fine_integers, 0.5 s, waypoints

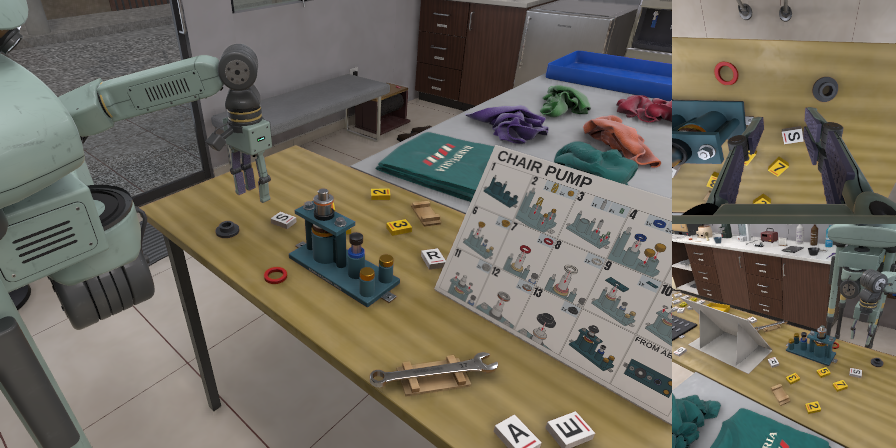R 586 149 134, 0 0 -100, -3 100 0, 52. Base. Camera 107 -588 598, 58 61 -54, 71 -70 -2
58551,14920,13398,411,-31397,-35,5174,0,0,0

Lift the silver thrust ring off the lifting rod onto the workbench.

63320,154,19481,-1950,-31397,1,5176,6,5,-2
